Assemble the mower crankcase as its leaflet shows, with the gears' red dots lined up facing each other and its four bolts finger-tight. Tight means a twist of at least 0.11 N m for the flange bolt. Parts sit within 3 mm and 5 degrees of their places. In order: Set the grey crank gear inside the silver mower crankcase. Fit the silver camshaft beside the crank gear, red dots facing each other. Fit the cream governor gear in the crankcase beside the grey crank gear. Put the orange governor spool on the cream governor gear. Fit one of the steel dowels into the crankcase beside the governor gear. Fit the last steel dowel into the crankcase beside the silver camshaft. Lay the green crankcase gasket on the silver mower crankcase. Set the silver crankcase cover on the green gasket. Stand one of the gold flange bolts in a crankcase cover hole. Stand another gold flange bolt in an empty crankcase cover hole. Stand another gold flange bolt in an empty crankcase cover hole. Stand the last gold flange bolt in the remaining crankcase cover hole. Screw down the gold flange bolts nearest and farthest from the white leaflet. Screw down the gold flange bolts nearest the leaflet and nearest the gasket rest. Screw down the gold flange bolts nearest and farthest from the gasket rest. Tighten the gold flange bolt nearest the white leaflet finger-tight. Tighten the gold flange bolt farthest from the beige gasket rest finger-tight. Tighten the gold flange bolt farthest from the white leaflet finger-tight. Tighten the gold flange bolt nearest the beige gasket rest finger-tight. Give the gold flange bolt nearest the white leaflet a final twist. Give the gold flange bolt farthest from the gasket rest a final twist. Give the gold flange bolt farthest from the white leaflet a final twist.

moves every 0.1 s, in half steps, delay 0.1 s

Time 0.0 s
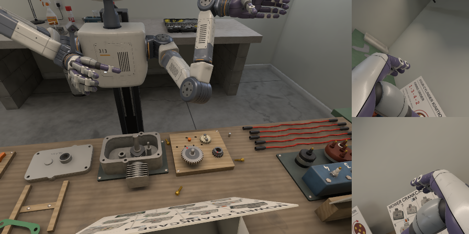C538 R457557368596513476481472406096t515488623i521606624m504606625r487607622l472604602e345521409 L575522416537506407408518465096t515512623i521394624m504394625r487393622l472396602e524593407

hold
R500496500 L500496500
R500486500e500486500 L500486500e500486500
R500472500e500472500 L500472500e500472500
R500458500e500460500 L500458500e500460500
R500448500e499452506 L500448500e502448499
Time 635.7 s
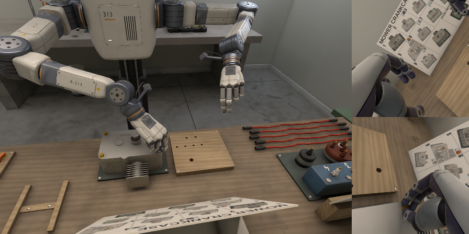C538 R490621358503600498580496441000t515539623i524555625m506554624r490542557l477541552e388555382 L551595387515594470529525592050t515485624i524421626m506421625r490460566l479461560e585542498

R503514500500566500500i500499500r500500502
R504512499500544500500t501504500i499498500r500500501
R503512500500520500500t501505499i499498499r500500499l501500500
R502512499t501503500
Rt501501500i500499500m500499500r500500499
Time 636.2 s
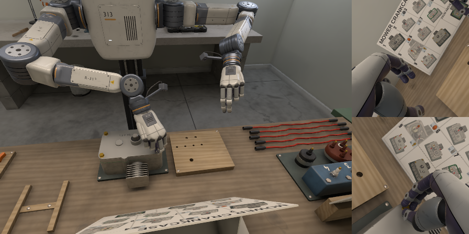C538 R490621359503600497558496419000t515540623i523554625m506555624r490542558l478541553e392559383 L551595387515594470529525592050t515485624i524421626m506421625r490460566l479461560e585542498

Rt501500500i500499500r500500501l501499501
Rt500499500i500501500m500501500r500499503l501499502
Rr500499503l501499503
Rt500493501i501508501m500507501r500499504l500499503
Rt500492501i501509501m500508501r500499504l501499503
Rt500492501r500499504l501499503
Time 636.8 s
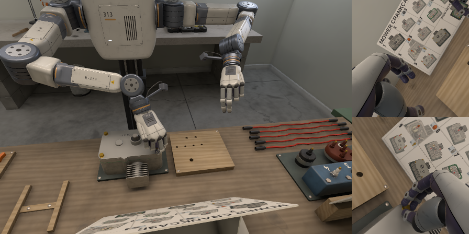C538 R490621359503600497558496419007t515536623i525558625m506559625r490541562l478540556e392559383 L551595387515594470529525592050t515485624i524421626m506421625r490460566l479461560e585542498

Ri499503500r500500503l501500503
hold
hold
R499512498r499500501
R499510498
R499506498
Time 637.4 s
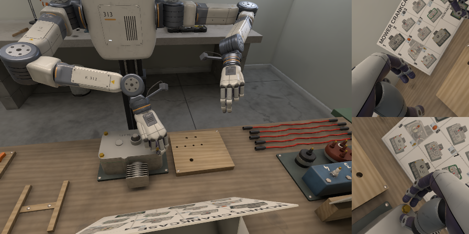C538 R490620359502600497558496419019t515530624i524563625m506564625r490540566l479539560e393559383 L551595387515594470529525592050t515485624i524421626m506421625r490460566l479461560e585542498

R499504498t500501500
R499500498
R500498500
R500496500
hold
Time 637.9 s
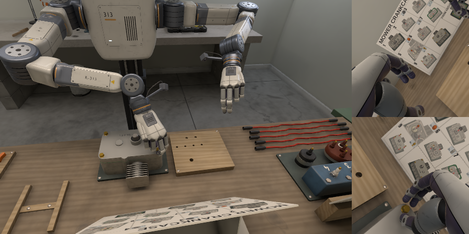C538 R490620358502600497558497419018t515531624i524563625m506564625r490540566l479539560e392559383 L551595387515594470529525592050t515485624i524421626m506421625r490460566l479461560e585542498

R498496501
hold
hold
R500484503499496498500
R500468507497490500500e489476495
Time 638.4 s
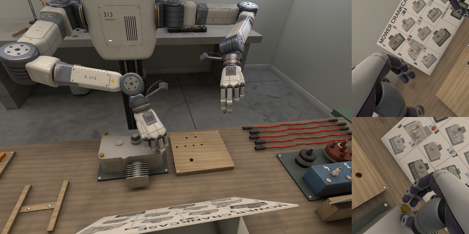C538 R490619359503600497559496419018t515531624i524563625m506563625r490540566l479539560e392558383 L551595387515594470529525592050t515485624i524421626m506421625r490460566l479461560e585542498

R498468514497478500500e479472495
R495484521500468500500e473478497
R494494523502462499500
R496494525500460500500
R496494525500460500500
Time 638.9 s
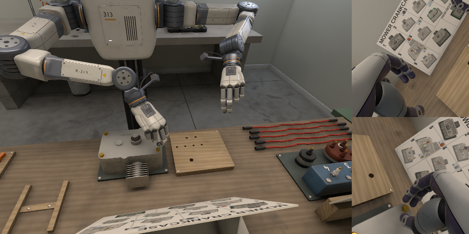C538 R489614364504600497578495438018t515531624i524563625m506564625r490540566l479539560e386553382 L551595387515594470529525592050t515485624i524421626m506421625r490460566l479461560e585542498

R496496525500460500500
R496498525502462499500
R496498525501462502500
R494498523501462502500
R496498522500460500500e494484499
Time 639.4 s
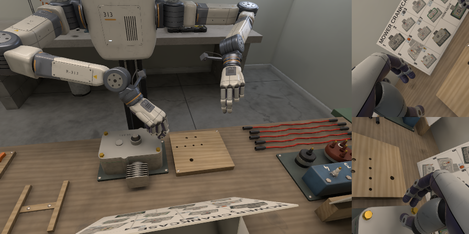C538 R488613370504600498594496467018t515531624i524563625m506564625r490540566l479539560e382550382 L551595387515594470529525592050t515485624i524421626m506421625r490460566l479461560e585542498

R496500522502460499500
R496500525500460500500
R496502525501462502500
R496504525501462502500
R496504525501460502500
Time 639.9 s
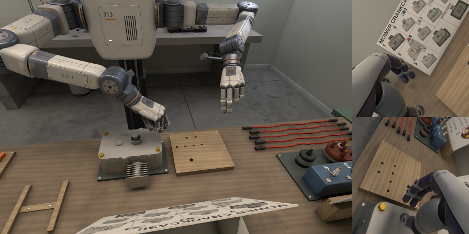C538 R487613376504600500600496501018t515531624i524563625m506564625r490540566l479539560e381550382 L551595387515594470529525592050t515485624i524421626m506421625r490460566l479461560e585542498

R496504525500460500500
R496504525500460500500
R496508525500462500500
R498514521500466500500e511518502
R497522517500474500500
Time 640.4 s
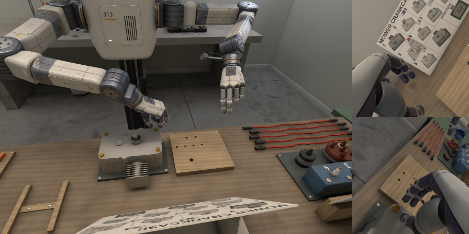C538 R486615383504600501594496534018t515531624i524563625m506564625r490540566l479539560e383556383 L551595387515594470529525592050t515485624i524421626m506421625r490460566l479461560e585542498

R499528508501486502500
R500532503
R500528500
R500522500
hold
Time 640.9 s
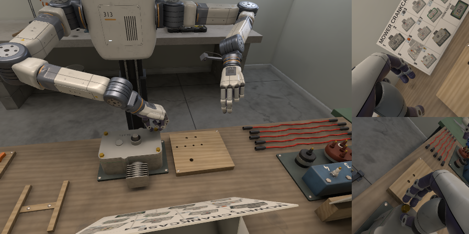C538 R486620383503600502592496539018t515531624i524563625m506564625r490540566l478539560e384559383 L551595387515594470529525592050t515485624i524421626m506421625r490460566l479461560e585542498

R498514501
R500514500
hold
hold
Rt500503501i500495500m500495500
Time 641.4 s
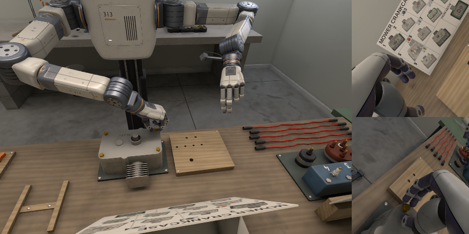C538 R486621383503600502592497539018t515531624i524563625m506564625r490540566l478539560e385559383 L551595387515594470529525592050t515485624i524421626m506421625r490460566l479461560e585542498

hold
R500514500500502500500t500503501i500495500m500495500
Rt501501500i500499500m500499500
R500516500502504499500t501505499i499496499m500497499r500500499l501500499
R501516502502506499500t501509497i499494498m500495498r500500497l501500497
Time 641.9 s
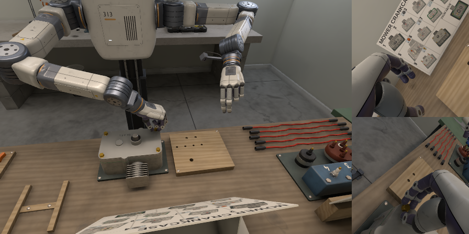C538 R486620383503600501592497538009t515534624i524559626m506558625r490540566l479539559e384559383 L551595387515594470529525592050t515485624i524421626m506421625r490460566l479461560e585542498

R501514502502508499500
R501514502502510499500r500500497
R498512501500518500500r500500497l501500498
R500512503500528500500r500500497l501501498e489486498
R500512503500544500500t501503500r500500497l500501498
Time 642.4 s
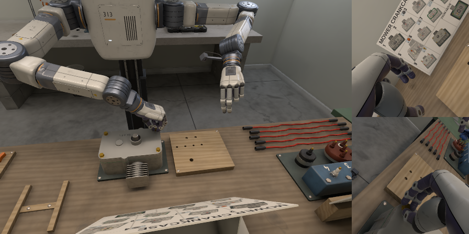C538 R486621383503600501597497525001t515540622i525557625m505555624r490540561l479540556e382557383 L551595387515594470529525592050t515485624i524421626m506421625r490460566l479461560e585542498

R501514504501558502500r500500497l500500498e486494500
R501514504501566502500l500500498e486516505
R501514504500570500500r500501497l500501498
R501512504500574500500t501503499l501501498
R502512503500574500500m501499499
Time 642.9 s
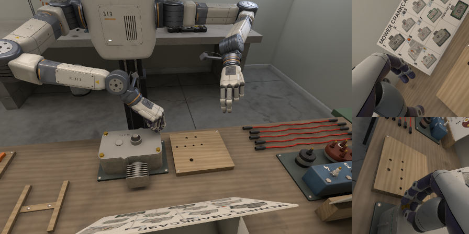C538 R486621384503600499595497470001t514540623i525557625m505554624r490541557l478541552e380559384 L551595387515594470529525592050t515485624i524421626m506421625r490460566l479461560e585542498

R505514504500572500500r500501499l500501498
R506512501500574500500
R506512501500574500500r499502499e546542509
R504512499500572500500m500499500e556536510
R504512499500572500500e562534512
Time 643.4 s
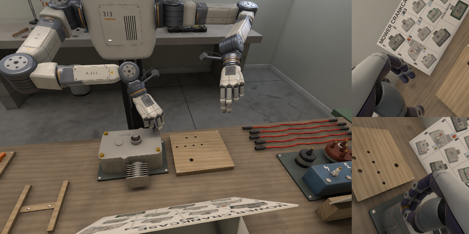C538 R486621384503600497565496424000t515540622i524555624m506554624r490542556l477542551e385568386 L551595387515594470529525592050t515485624i524421626m506421625r490460566l479461560e585542498

R504512499501570502500e564534514
R503512498500548500500e547522511
R502510496500522500500e522512507
hold
Rt501503500
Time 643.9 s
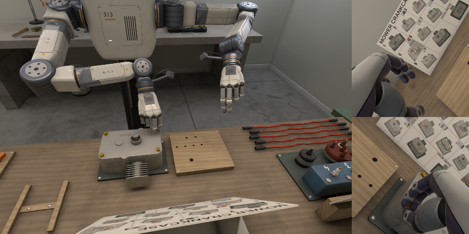C538 R486621385502600497530496405000t515540622i524554624m505552623r490543556l477542551e397574388 L551595387515594470529525592050t515485624i524421626m506421625r490460566l479461560e585542498

hold
Ri499499500m501502500l501500501
Rt500499500i499502500m501505501r500499503l501499503
Rt499493501i500506501m501509502r500497506l501499504
R504510492t499490502i501508501m501510502r500499506l502497506
Ri500507501m501509502r500499506l502498506
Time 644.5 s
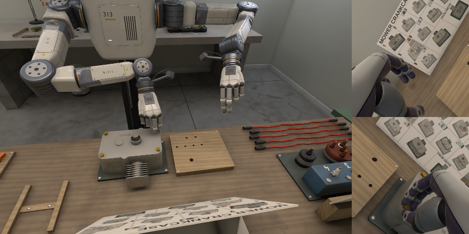C538 R486621384502600496530496405010t515534624i524559625m506559624r490540561l478540555e397574388 L551595387515594470529525592050t515485624i524421626m506421625r490460566l479461560e585542498

R502510499501500502500i500505501r500500505l501499504
Rl501500502
hold
R498510501
R498508501
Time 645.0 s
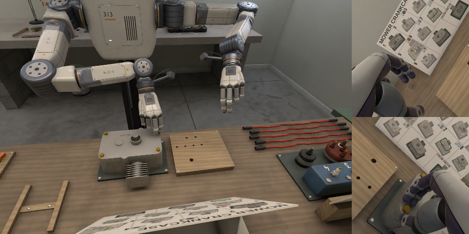C538 R486621384502600496530496405019t515530625i524564625m506563625r490540566l479539559e397574388 L551595387515594470529525592050t515485624i524421626m506421625r490460566l479461560e585542498

R498504501i500499500
R498502501
R500498500
R500496500
R502494499m500499500
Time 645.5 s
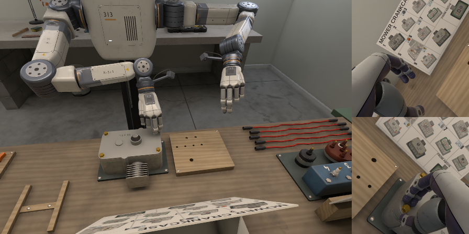C538 R486620384501600497530497405019t515530625i524563625m507564626r490540566l479539559e397574388 L551595387515594470529525592050t515485624i524421626m506421625r490460566l479461560e585542498

R500494500m500499500
hold
hold
hold
R500500500500486500500
R500502500500474500500
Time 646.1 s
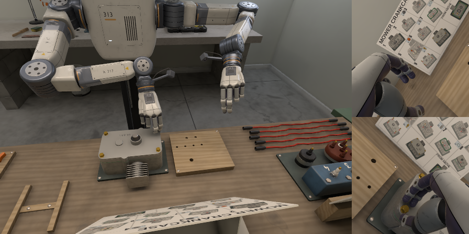C538 R486620384501600497531497405018t515530625i524563625m507563626r490540566l479539559e396573388 L551595387515594470529525592050t515485624i524421626m506421625r490460566l479461560e585542498

R499502498500466500500
R497502500500466500500
R500500500499464498500e468482493
R500500500500466500500
R499500498500466500500
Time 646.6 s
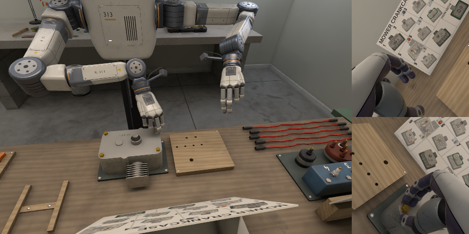C538 R486620384502600497557496418018t515530625i524563625m507563626r490540566l479539559e389569386 L551595387515594470529525592050t515485624i524421626m506421625r490460566l479461560e585542498

R500500500502468499500
R499502498502478499500
R500506500
R500514500
R500518500
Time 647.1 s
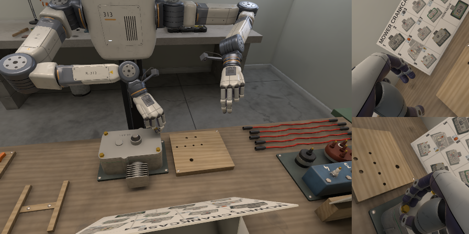C538 R486620384503600498571497430018t515530625i524563625m507563626r490540566l479539559e385568386 L551595387515594470529525592050t515485624i524421626m506421625r490460566l479461560e585542498

hold
Rm500501500
R497514500
hold
hold
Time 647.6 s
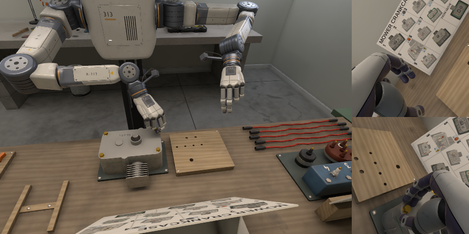C538 R486621384503600497571496430019t515529625i524563626m506564624r490540566l479539559e385569386 L551595387515594470529525592050t515485624i524421626m506421625r490460566l479461560e585542498

R499516498t500506500i500494500m500497501
R499518498
Rt500501500m500496501
Ri499497499m500496500
Rt499503499m500501500
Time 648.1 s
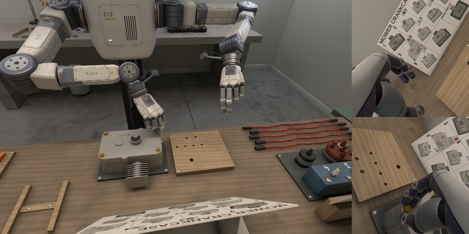C538 R487621384503600497571496430013t516531625i525559626m506560625r490540566l479539559e385569386 L551595387515594470529525592050t515485624i524421626m506421625r490460566l479461560e585542498

R496518498501504502500t500509498i499496499m500499500r500500499
R496518498501506502500t500514497i499493498m500498499r500500497l500500498
R495518496500508500500t500515496i498492498m500495499l501500497
R497518495500512500500r500500497
R497518492500520500500i498495498r500500497l501501497
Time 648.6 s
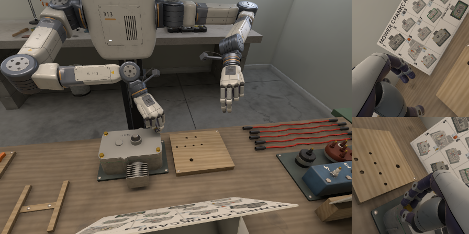C538 R486621385504600498568496427003t518539623i524554625m506559624r490540563l479539557e386570386 L551595387515594470529525592050t515485624i524421626m506421625r490460566l479461560e585542498

R499518491500530503500r500500497e522514504
R496518491500540503500m500496499r500500497l500500498e531516505
R496516491500544503500r500500497l500500498e535520508
R494516492501546502500l500501498e534524510
R494516492500546500500r500501497l501501498e535524512
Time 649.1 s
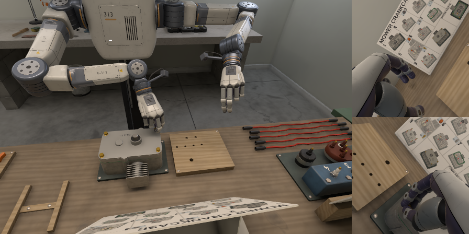C538 R487621385502600497544496410000t517543621i524552624m506559624r491540559l478540553e394573387 L551595387515594470529525592050t515485624i524421626m506421625r490460566l479461560e585542498

R494516492498546501500e538522512
R493516490500546503500l500501498
R490516490501546504500r499501499
R487516492502546503500
R487518492501546502500r499501499
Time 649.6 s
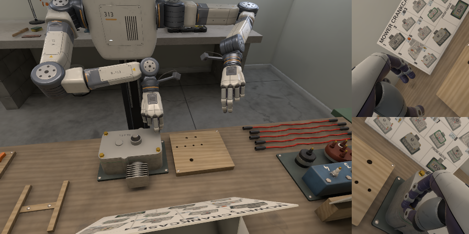C538 R488621385501600496509496400000t515544621i523551623m506560624r490542556l478541551e404578391 L552595387515594470529525592050t515485624i524421626m506421625r490460566l479461560e585542498

R487518492501544502500r500502499
R487518495501542502500e532506511
R486518498502528503500e520498503
R488518496500514503500
hold
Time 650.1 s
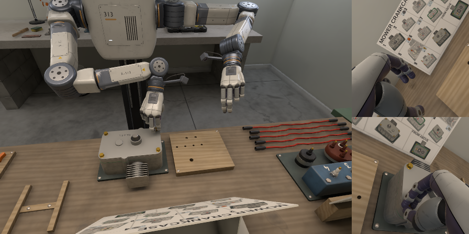C538 R488621385500600496483496402000t516542622i523551623m506559624r490543556l477541551e411578392 L551595387515594470529525592050t515485624i524421626m506421625r490460566l479461560e585542498

hold
hold
hold
Rt501502499i500501500m500497499r499499501l501500501
Rt500496501i500506501m500501500r500498505l501499504
Rt500490503i501511502m500504501r500497509l501498506
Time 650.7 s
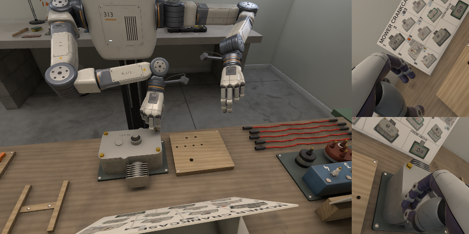C538 R488621385500600496483496402000t516541622i523552623m506559624r490542557l478541552e411578393 L551595387515594470529525592050t515485624i524421626m506421625r490460566l479461560e585542498

Rt499489503i501511502m501504501l501499505
Ri501509502m501504502r500499506l501499505
hold
R497514502504500502500
R500508503
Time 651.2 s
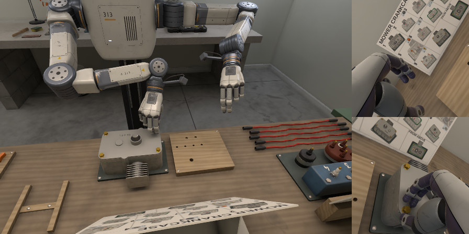C538 R487621384500600494482495402018t515530625i524564625m507563625r490540566l478539559e410578392 L551595387515594470529525592050t515485624i524421626m506421625r490460566l479461560e585542498

R500500503i500499500
R500494503e501486494
R501492502e503482493
R500494500
hold
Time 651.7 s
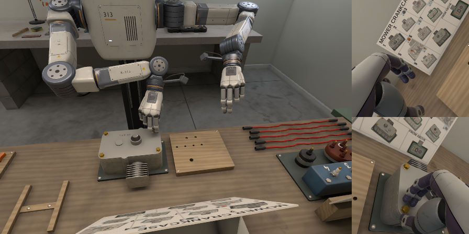C538 R487620384499600496482496402019t515530625i524564625m507564626r490540566l479539559e411576391 L551595387515594470529525592050t515485624i524421626m506421625r490460566l479461560e585542498

hold
hold
R494482499497496500500e494476487
R487466499497488500500e484454477
R472466495497476500500e456454472
R459480494500466500500e432470477
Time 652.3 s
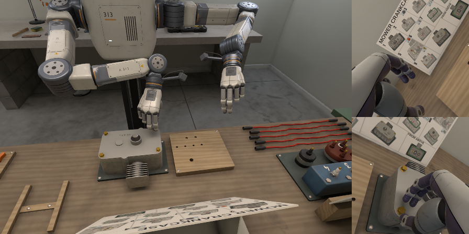C538 R485615384500600495487495401019t515530625i524564625m507564626r490540566l479539559e407569388 L551595387515594470529525592050t515485624i524421626m506421625r490460566l479461560e585542498

R453488492500462500500e420476480
R453490492497460500500
R455492492493462497500
R457492494491462494500
R457494498487464492500e407500507
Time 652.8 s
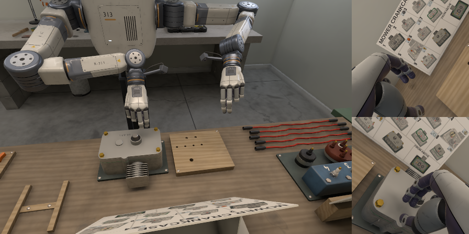C538 R475612382502600492517492402019t515530625i524564625m507564626r490540566l479539559e390565384 L551595387515594470529525592050t515485624i524421626m506421625r490460566l479461560e585542498

R456496497486464490500e407500514
R458500495488466494500e410492514
R458500493492466496500e411480516
R461500493497466500500e415474518
R461500493502466503500e423468520
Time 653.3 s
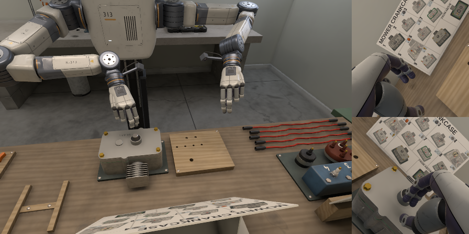C538 R463611380512598485548481415019t515530625i524564625m507564626r490540566l479539559e363561388 L551595387515594470529525592050t515485624i524421626m506421625r490460566l479461560e585542498

R460502492506464508500e431460519
R460502492511464512500
R461502490512466514500
R461504490511466512500
R460506492507462510500
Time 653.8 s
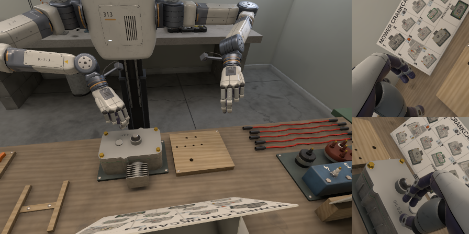C538 R453612379507600494573491433019t515530625i524564625m507564626r490540566l479539559e348550392 L551595387515594470529525592050t515485624i524421626m506421625r490460566l479461560e585542498

R457508491505462507500
R454510491502460503500
R455512492501462502500
R463518492500468500500e474472516
R474526494500476500500
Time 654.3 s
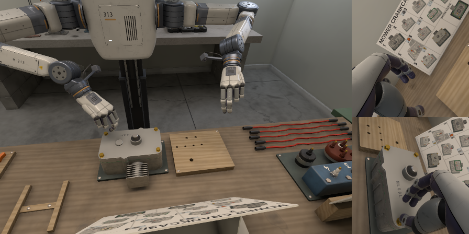C538 R442614377504600499592496460019t515530625i524564625m507564626r490540566l479539559e339543398 L551595387515594470529525592050t515485624i524421626m506421625r490460566l479461560e585542498

R486530498500486500500
R494532499
R498528501
R500522500
R498516501501500502500
